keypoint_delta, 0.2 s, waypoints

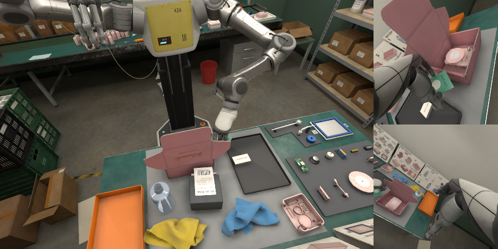R -259 173 544, 0 100 0, 20 0 -98, 104, tips 9 -10 133, 25 112 135, 7 113 135, -11 113 131. L 91 622 495, 1 100 0, 47 0 88, 31, tips 14 -18 125, 17 -82 125, 7 -48 70, -11 -46 62. Base. Camera 733, -6 72 69, 100 9 0

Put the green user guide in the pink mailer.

R500500500500500500500500500 L404490480495500483500500516t500497500i500504499m500500500r500501500 B500500500
